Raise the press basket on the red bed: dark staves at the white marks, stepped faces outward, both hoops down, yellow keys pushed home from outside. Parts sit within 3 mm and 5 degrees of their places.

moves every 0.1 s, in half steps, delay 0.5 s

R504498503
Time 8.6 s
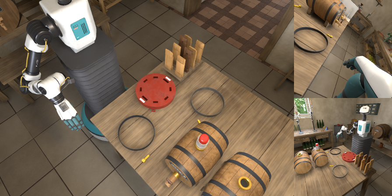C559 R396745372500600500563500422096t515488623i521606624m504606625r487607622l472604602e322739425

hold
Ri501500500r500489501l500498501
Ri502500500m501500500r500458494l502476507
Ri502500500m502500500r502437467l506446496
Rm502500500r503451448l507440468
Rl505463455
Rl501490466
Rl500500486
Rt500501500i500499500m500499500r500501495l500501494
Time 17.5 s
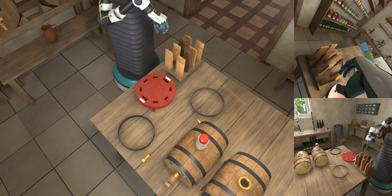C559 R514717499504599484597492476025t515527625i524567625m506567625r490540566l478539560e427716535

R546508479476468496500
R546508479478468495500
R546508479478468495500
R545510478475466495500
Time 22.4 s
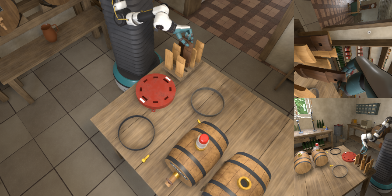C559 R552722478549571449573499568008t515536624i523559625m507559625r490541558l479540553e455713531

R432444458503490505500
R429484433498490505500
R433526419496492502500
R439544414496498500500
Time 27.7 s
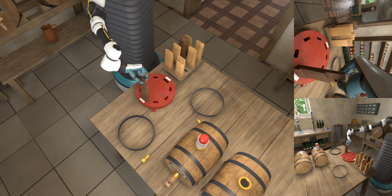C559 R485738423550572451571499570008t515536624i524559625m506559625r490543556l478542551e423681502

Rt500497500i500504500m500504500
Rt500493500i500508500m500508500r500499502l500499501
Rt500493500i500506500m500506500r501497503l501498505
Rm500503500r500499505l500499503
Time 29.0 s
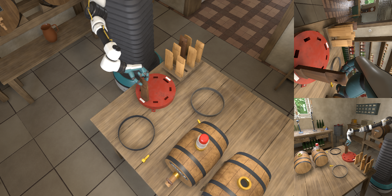C559 R485738423550572451571499571026t515526624i523567625m506567625r490541562l479538557e424681502

R538460532
R563484554
R579506574498500501500
R585514585496500500500
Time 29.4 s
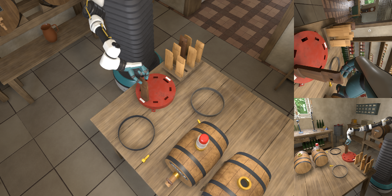C559 R485733423550572451571499571026t515526624i523567625m506567625r490541565l479538559e420680501

R579512590493500499500
R571508594495500498500
R565506599496500496500
R562508601495502494500
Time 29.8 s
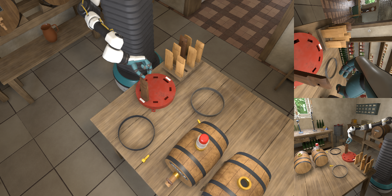C559 R491727428549572451571500571026t515526624i523567625m506567625r490540566l478539560e415677502

R557510606495502494500
R554508609495502494500
R547506608494502492500
R542504611493502490500
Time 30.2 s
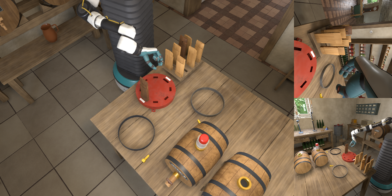C559 R507729445549571449571503570026t515526624i523567625m506567625r490540566l478539560e411684507

R530512592494502492500
R518528558496502493500
R508542530
R503542510
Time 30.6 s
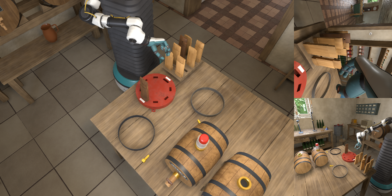C559 R518731465551567446572502569026t515526624i523567625m506567625r490540566l478539560e410695515

R501530502
R501514502
hold
hold
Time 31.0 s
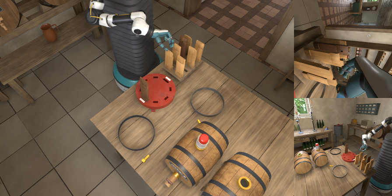C559 R524734483553562442573500568026t515526624i523567625m506567625r490540566l478539560e413709530

hold
hold
hold
R502500499
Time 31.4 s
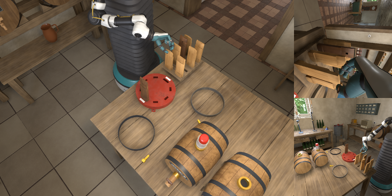C559 R525741484554562442573500568026t515526624i523567625m506567625r490540566l478539560e414712534

hold
R502498499
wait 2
R501510502t500505500i500495500m500495500
R501522502
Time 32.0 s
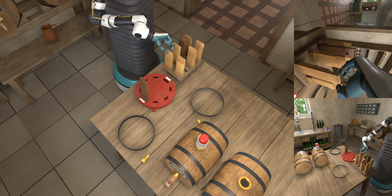C559 R525741484554562442573500568026t515526624i523567625m506567625r490540566l478539560e414712534

R502528504t500505500i500495500m500495500
R502522504t500504500i500495500m500495500
Rt500504500i500495500m500495500
R501502502t500504500i500495500m500495500
Rt500499500i500494500m500499500
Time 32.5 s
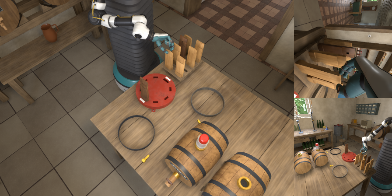C559 R525742483554562442573500568021t515529624i523565625m506564625r490540566l478539560e414712534

Rt501506498i500497499m500498499r500500499
Rt502514495i499496497m500495497r500500497l501500497
Rt502520493i498494496m500493496
R501490502t502517494i498493497r500500497
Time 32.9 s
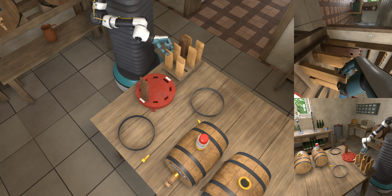C559 R525746484554562442573500568011t515533625i524559626m506559626r490540566l478539560e415714536

R501480502i499492498m499492497r500500497l501500497
R501468502498500501500r500500497
R501460502r500500497
R501454502i498491497r500500497l500500498
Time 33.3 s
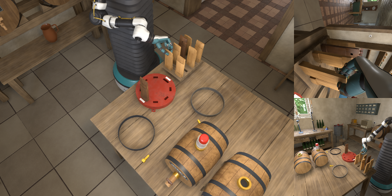C559 R525746483554562442573500568009t515534624i524558625m506557625r490540564l479539558e415714536

R502450499500502500500
R496448488500508500500
R494452474500518500500r500501498l500501498
R491472455501528502500
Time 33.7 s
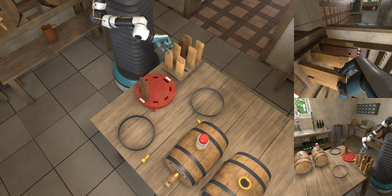C559 R525743483554562442573500568008t515535624i524558626m506557625r490540561l479539555e415713535

R493490441501534502500
R500496428498538501500r499501499l500501499
R508492422497540499500
R517490422497540499500
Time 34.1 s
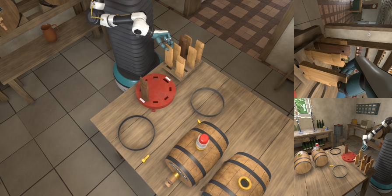C559 R524734482551562440575500566008t515535624i524558626m506557625r491540558l479539553e413710531

R520494423499540498500r500502499l500501500
R518496424499540498500
R514496424497540499500
R512490425498540501500
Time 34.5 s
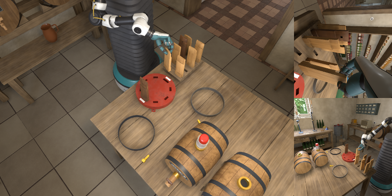C559 R522732469536562431588501547008t515535624i524558626m506557625r490541556l478541551e417711530

R512490429498538501500
R511508445498530501500
R506530468498518501500
R503538487498508501500
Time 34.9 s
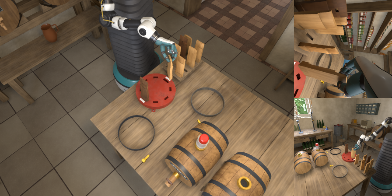C559 R525731453517562423598500521008t515535624i524558626m506557625r490543556l478542551e431715532

R501532497
R498518501
Rt501515495m500492496
hold
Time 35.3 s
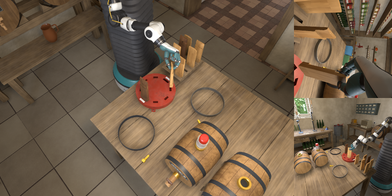C559 R526732440499562421600500499008t515535624i524558626m506557625r490543556l478542551e446714531

hold
hold
hold
R498494505
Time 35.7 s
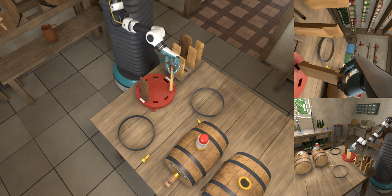C559 R526738438497561421600500497008t515535624i524558626m506557625r490543556l478542551e449715532

hold
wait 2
R499498503500496500500
R497502504500494500500
R496506502
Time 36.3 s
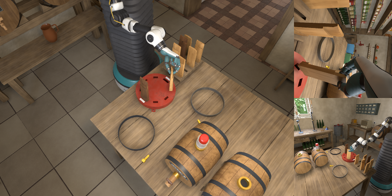C559 R526738438497561421600500497008t515535624i524558626m507557625r490543556l478542551e449715532

R497508504
R499512503
R500512504
R499508503
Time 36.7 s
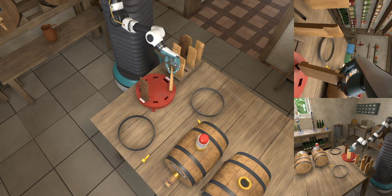C559 R526738439498561421600500498008t515535624i524558626m507557625r490543556l478542551e448715532

hold
hold
hold
R497500504501498497500
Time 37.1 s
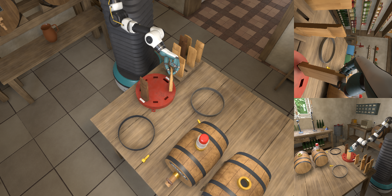C559 R526740439499561421600500500008t515535624i524558626m507557625r490543556l478542551e447715532

R496506502501496497500
R494508501501496497500
R496506500501498497500
R497502504
hold
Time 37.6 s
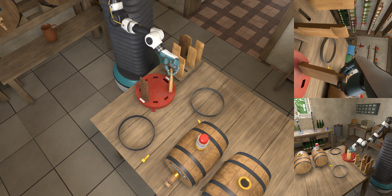C559 R526742439499561421600501499008t515535624i524558626m507557625r490543556l478542551e448715533

hold
R499496503
hold
Rt500508498i499496498m499496498
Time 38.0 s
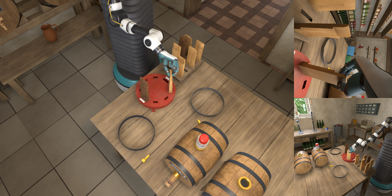C559 R525744438502562422600499502008t515535624i524558626m507557625r490543556l478542551e446715532

Rt499500500i500499500m500499500
Rt500498500i500502500m500502500
Rt500496500i500504500m500504500
Rt500493500i500510500m500510500r500499502l500499501
Ri500508500m500508500r500496503l501497503
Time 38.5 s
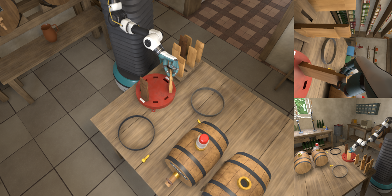C559 R525745439502562422600498502008t515535624i524558626m507557625r490543556l478542551e446715532

Rt500497500i500504500r500499505l500499504
Rr500499504l500499503
Rm499500500r500501505l500501504
Rl501499504
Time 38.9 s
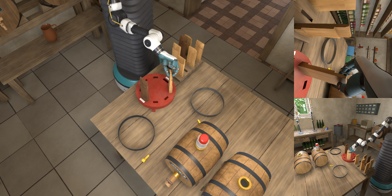C559 R525745439502562422600498502013t515532624i524560626m507560625r490543556l478542551e446715532

R501490502r500500503l501499504
R501480502r500500502
R501466502
R500456504r500499501
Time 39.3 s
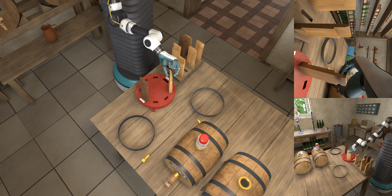C559 R525745439502562422600498502026t515526624i524567626m507567625r490541560l478540555e446715532

R503448510500498500500
R512442519501494502500
R529450541504484503500
R552472568507474505500
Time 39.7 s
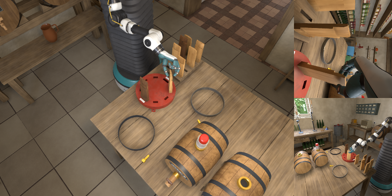C559 R525743438502562422600498502026t515526624i524567626m506567625r490541565l479539559e446715532

R566490588512466505500
R570494590513462507500
R569494589513460507500
R566494588512460505500
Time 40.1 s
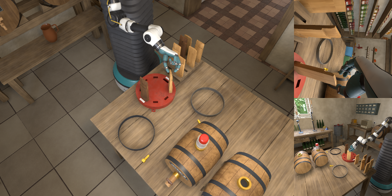C559 R526735440503562422600499503026t515526624i524567626m506567625r490540566l479539560e445714530

R565496590513460504500
R562494590513460504500
R560496589513460504500
R559496587513460504500
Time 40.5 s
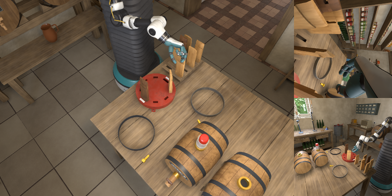C559 R538732455516567428597502524026t515526624i524567626m506567625r490540566l479539560e450715533

R552506573511466504500
R535526547506478504500
R515542526504490503500
R504542512503496501500
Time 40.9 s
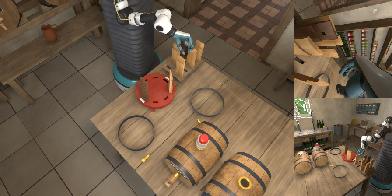C559 R549731470530573438589502546026t515526624i524567626m506567625r490540566l479539560e459715537

R499528503
R498512501
R499502503
hold
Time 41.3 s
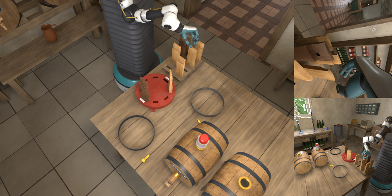C559 R561734486541578453574501567026t515526624i524567626m506567625r490540566l479539560e468714540

hold
R499510503499500498500t500505500i500494500m500495500
R499522503
R497528504i500494500m500495500
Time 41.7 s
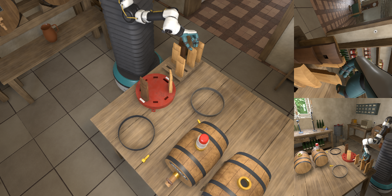C559 R562740487542579455573500568026t515526624i524567626m506567625r490540566l479539560e468714541

R499518503t500504500i500494500m500495500
R499510503t500504500i500494500m500495500
Rt500504500i500494500m500494500
Rt500499500i500499499m500494500
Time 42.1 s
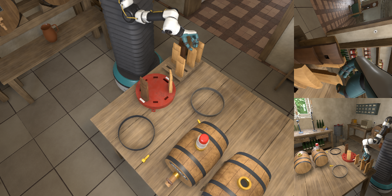C559 R562742488542579455573500568020t515529624i524564626m506565626r490540566l479539560e467714542

Rt500502499i499497499m500499499
Rt501510497i499494498m500498498r500500499l500500499
R501496502t502517495i498492498m500496497r500500497l501500497
R501488502t502520494i498490497m500493497
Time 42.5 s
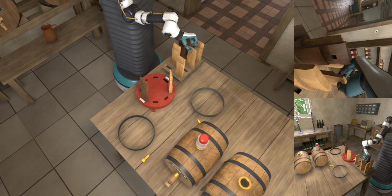C559 R562746488542579455573500568011t515533625i524558626m506558626r490540566l479539560e467715542

R499480503t502518494i498490496m500493496r500500497l501501497
R499468503m499492496r500500497l501500497
R499460503r500500497l500500498
R499450503i497490496r500500497l500500498
R498442501
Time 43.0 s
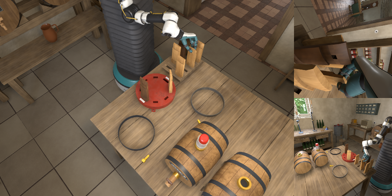C559 R562746488542579455573500568009t515532624i524556626m506557625r490540565l479539559e467715542

R493428495500496500500r500501497l500501498
R487414487501492502500
R477398476501486502500
R467392470502482504500r499501499l500501499
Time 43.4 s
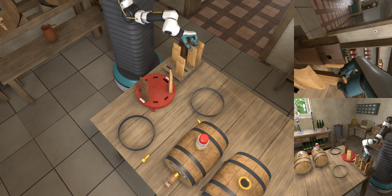C559 R562742488542579455573500568008t515534624i525556626m506557625r490540561l479539555e467715542

R455392469500476504500
R446392473501474506500
R436396478499470507500m500493497r500502499l500501499
R427406483499468507500
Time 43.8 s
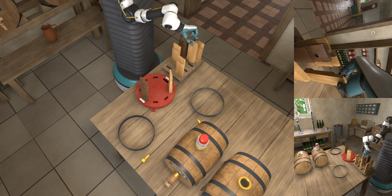C559 R561729486543579456571500570008t514534624i524556626m506557625r491541557l479540552e468712537

R419436485502462508500
R412470486504460509500
R408512477505462506500
R405544467504466504500
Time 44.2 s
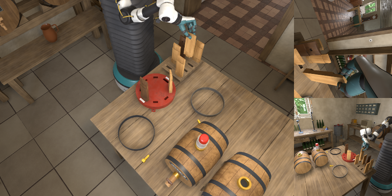C559 R553709480547580463560502580008t514534624i524556626m506557625r490541557l478541552e464703522

R410566462505470502500
R417576463504474498500
R420580466502476495500
R421584468501478493500
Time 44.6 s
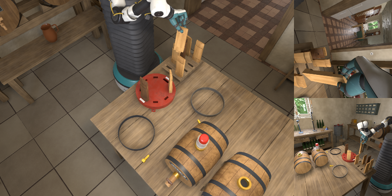C559 R540696477550582473543504590008t514534624i524556626m506557625r490543556l478542551e454692509

R424586473500480491500
R430586477499484489500
R445580483500490491500
R464570491499494494500
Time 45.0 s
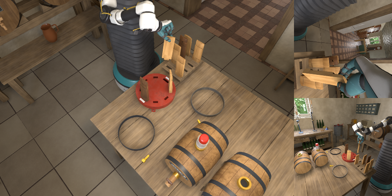C559 R521708470553584488519501598008t514534624i524556626m506557625r490543556l478542551e440688504

R484554499
R496538502
R499520503
R500506504500500500500
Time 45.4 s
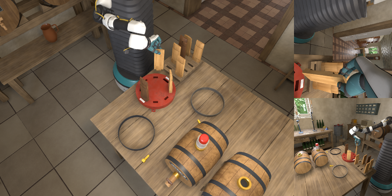C559 R506725464559580496506500600008t514534624i524556626m506557625r490543556l478542551e432687504

hold
hold
hold
R499496503
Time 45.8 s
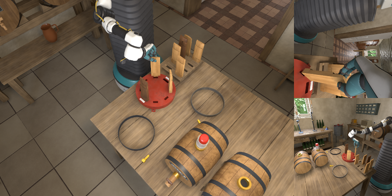C559 R502737462562579498503500600008t514534624i524556626m506557625r490543556l478542551e433690505

hold
R498496505
R498498505
hold
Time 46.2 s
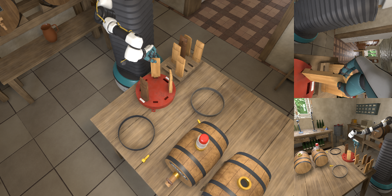C559 R502738463562578498503500600008t514534624i524556626m506557625r490543556l478542551e433690506

R497498504500502500500
R498500505t504517494m499492496
R498506505
R500510504
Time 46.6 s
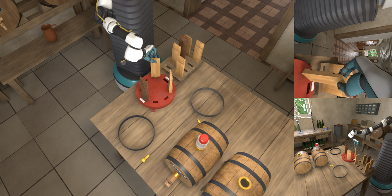C559 R502739463562579498503500600008t514534624i524556626m506557625r490543556l478542551e433690506

R499512503
hold
hold
hold
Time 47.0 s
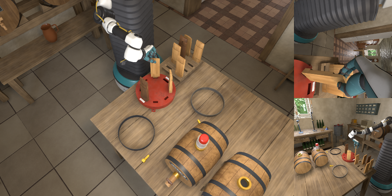C559 R501739463562579498504500600008t515534624i524556626m506557625r490543556l478542551e432691506

R499498503
R499490503
R499486503t504518494m500494498
R501482502
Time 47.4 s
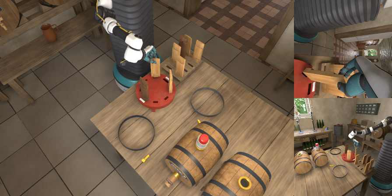C559 R501740463562578498504500600008t514533624i524556626m505556625r490543556l478542551e433691506

hold
R500490504
hold
hold
hold
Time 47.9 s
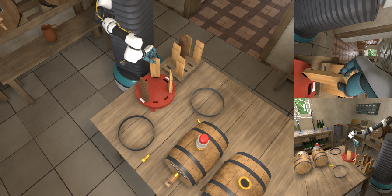C559 R501740463562579498504500600008t515533624i524556626m505556625r490543556l478542551e432691506

Ri498491497m500493497
hold
hold
hold
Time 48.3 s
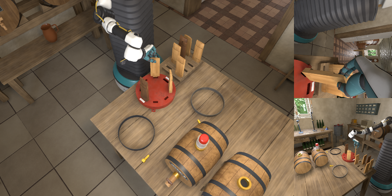C559 R501738463562579498504500600008t515533624i524556626m505556625r490543556l478542551e432690506

hold
Rt502517494
hold
hold
